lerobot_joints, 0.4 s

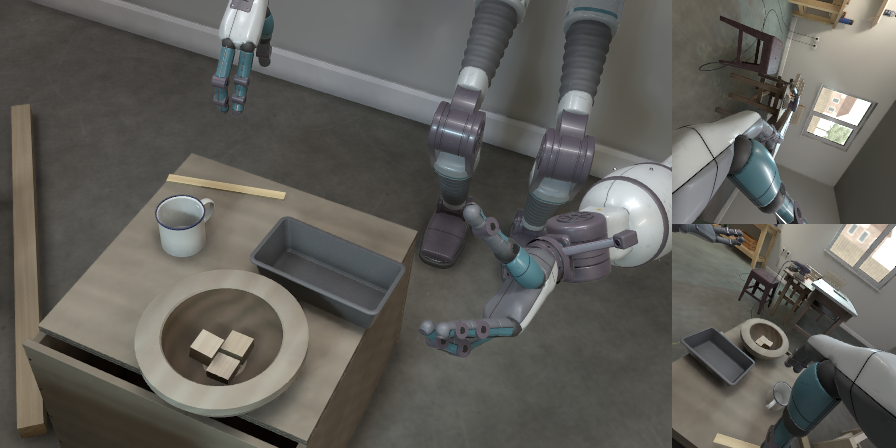R joints -36 57 48 143 41 -48 36, 405 -444 649, 0 0 -100, 100 0 0, 119, tips 21 -14 152, 30 130 154, 6 130 155. L joints 50 17 -27 101 -101 5 -94, 808 -12 764, 36 -70 62, -86 1 51, 119, tips 21 13 152, 30 -130 154, 6 -130 154. Torso joints 241. Camera 1464 14 1483, -68 -18 -71, -31 95 5
{"right_j1.pos": -36.4, "right_j2.pos": 57.4, "right_j3.pos": 48.2, "right_j4.pos": 143.4, "right_j5.pos": 40.8, "right_j6.pos": -48.2, "right_j7.pos": 35.8, "right_grip.pos": 100, "right_thumb_x.pos": 21.2, "right_thumb_y.pos": -13.5, "right_thumb_z.pos": 151.9, "right_index_x.pos": 30.0, "right_index_y.pos": 129.5, "right_index_z.pos": 153.6, "right_middle_x.pos": 5.7, "right_middle_y.pos": 130.2, "right_middle_z.pos": 154.5, "left_j1.pos": 50.3, "left_j2.pos": 17.2, "left_j3.pos": -27.5, "left_j4.pos": 101.2, "left_j5.pos": -101.0, "left_j6.pos": 5.3, "left_j7.pos": -94.1, "left_grip.pos": 100, "left_thumb_x.pos": 21.4, "left_thumb_y.pos": 13.5, "left_thumb_z.pos": 151.9, "left_index_x.pos": 30.0, "left_index_y.pos": -129.6, "left_index_z.pos": 153.6, "left_middle_x.pos": 5.8, "left_middle_y.pos": -130.1, "left_middle_z.pos": 154.5, "t1.pos": 241.0}

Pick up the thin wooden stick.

{"right_j1.pos": -36.5, "right_j2.pos": 57.3, "right_j3.pos": 48.2, "right_j4.pos": 143.3, "right_j5.pos": 40.9, "right_j6.pos": -48.1, "right_j7.pos": 35.6, "right_grip.pos": 100, "right_thumb_x.pos": 21.2, "right_thumb_y.pos": -13.5, "right_thumb_z.pos": 151.9, "right_index_x.pos": 30.0, "right_index_y.pos": 129.5, "right_index_z.pos": 153.6, "right_middle_x.pos": 5.7, "right_middle_y.pos": 130.2, "right_middle_z.pos": 154.5, "left_j1.pos": 50.2, "left_j2.pos": 17.4, "left_j3.pos": -31.7, "left_j4.pos": 101.8, "left_j5.pos": -99.1, "left_j6.pos": -0.3, "left_j7.pos": -73.4, "left_grip.pos": 100, "left_thumb_x.pos": 21.4, "left_thumb_y.pos": 13.5, "left_thumb_z.pos": 151.9, "left_index_x.pos": 30.0, "left_index_y.pos": -129.5, "left_index_z.pos": 153.6, "left_middle_x.pos": 5.8, "left_middle_y.pos": -130.1, "left_middle_z.pos": 154.5, "t1.pos": 241.2}
